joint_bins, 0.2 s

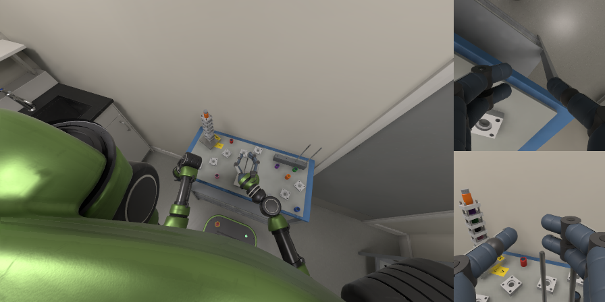R joints -36 -28 120 85 -26 5, 423 51 291, 92 38 0, 38 -92 1, 24, tips 0 -21 146, 12 20 147, -12 20 147. L joints 14 -21 114 -39 -103 -80, 282 339 59, 0 0 -100, -50 87 0, 35, tips 0 27 145, 12 -25 147, -12 -25 147. Torso joints 772. Base. Camera 92 23 910, 46 17 -87, 34 -94 0

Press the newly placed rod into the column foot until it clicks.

129 129 123 136 127 119 48 128 128 128 128 128 128 128 128 128 128 128 128 128 128 128 72 128 128 128 128 128 128 128 128 128 128 128 128 128
